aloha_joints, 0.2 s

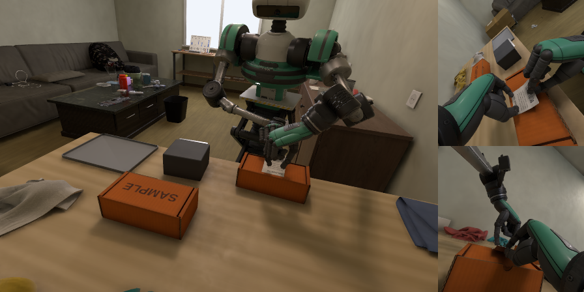R joints 55 -3 -90 79 -54 -74 115, 533 210 97, 82 34 -46, 52 -12 84, 0, tips 15 36 123, 17 48 124, 7 45 66, -10 42 59, -22 41 53. L joints 57 35 -28 75 77 -88 -54, 588 225 96, -1 0 -100, -31 95 0, 11, tips 15 -28 124, 15 -66 125, 6 -44 74, -10 -40 66, -21 -39 59. Torso joints 214. Base. Camera 1135 327 412, -78 -41 -46, -50 86 8
[1.000, 0.618, -0.481, 1.309, 1.351, -1.537, -0.939, 0.12, 0.015, -0.028, 0.124, 0.015, -0.066, 0.125, 0.006, -0.044, 0.074, -0.010, -0.040, 0.066, -0.021, -0.039, 0.059, 0.964, -0.050, -1.566, 1.374, -0.939, -1.283, 2.001, 0.00, 0.015, 0.036, 0.123, 0.017, 0.048, 0.124, 0.007, 0.045, 0.066, -0.010, 0.042, 0.059, -0.022, 0.041, 0.053, 0.214, 0.000, 0.000, 0.000]

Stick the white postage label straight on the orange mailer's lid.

[0.977, 0.609, -0.487, 1.298, 1.342, -1.508, -0.957, 0.12, 0.015, -0.028, 0.124, 0.015, -0.066, 0.125, 0.006, -0.044, 0.074, -0.010, -0.040, 0.066, -0.021, -0.039, 0.059, 0.959, -0.050, -1.570, 1.369, -0.945, -1.284, 2.006, 0.00, 0.016, 0.038, 0.123, 0.017, 0.046, 0.123, 0.007, 0.045, 0.066, -0.011, 0.042, 0.058, -0.021, 0.041, 0.053, 0.214, 0.000, 0.000, 0.000]
